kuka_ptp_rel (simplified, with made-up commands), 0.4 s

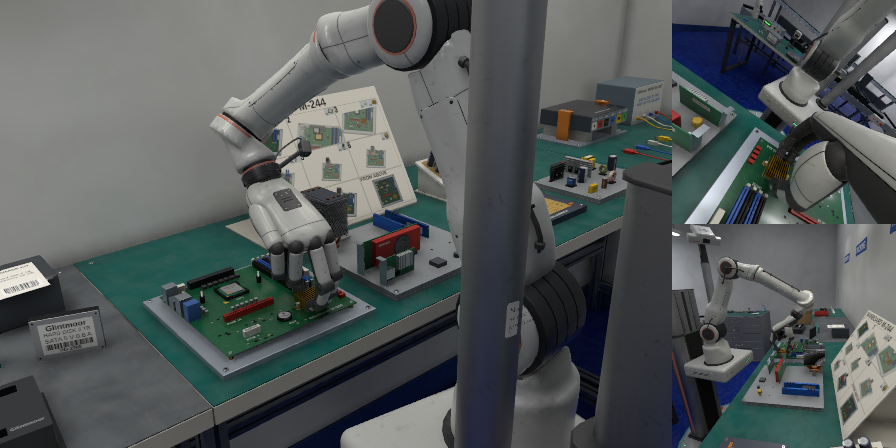R joints -16 19 102 -35 116 147, 438 99 29, 2 -1 -100, -99 -16 -1, 33, tips 22 40 176, 34 94 178, 9 94 177, -15 61 80, -31 59 72. Torso joints 423. Base. Camera -427 494 534, 82 -43 -38, -48 -88 -4

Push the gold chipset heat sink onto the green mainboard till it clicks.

PTP_REL {A1 -0.01, A2 -1.18, A3 -0.77, A4 -1.52, A5 2.83, A6 -1.41}
GRIP(28.8)
SET_thumb({thumb_x -5.1, thumb_y -45.7, thumb_z 18.1})
SET_index({index_x 3.2, index_y 22.6, index_z 7.4})
SET_middle({middle_x 1.2, middle_y 22.1, middle_z 8.0})
